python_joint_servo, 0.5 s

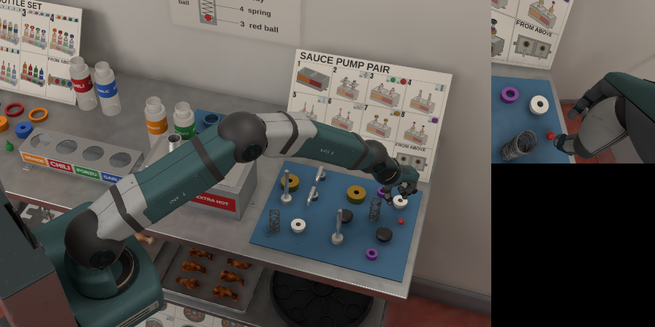R joints 13 60 67 16 0, 774 -151 94, -1 0 -100, 97 -23 -1, 16, tips 15 25 124, 15 68 126, 7 43 74. Torso joints 673. Base. Camera -166 -826 1350, 41 57 -71, 80 -61 -3
arm.servo_j([0.229, 1.047, 1.174, 0.281, 0.005])
arm.gripper.move(0.016)
arm.move_thumb(0.015, 0.025, 0.124)
arm.move_index(0.015, 0.068, 0.126)
arm.move_middle(0.007, 0.043, 0.074)
torso.move(0.673)
base.move(0.000, 0.000, 0.000)

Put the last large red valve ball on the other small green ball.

arm.servo_j([0.248, 1.174, 1.056, 0.263, 0.000])
arm.gripper.move(0.015)
arm.move_index(0.015, 0.068, 0.125)
arm.move_middle(0.006, 0.043, 0.073)
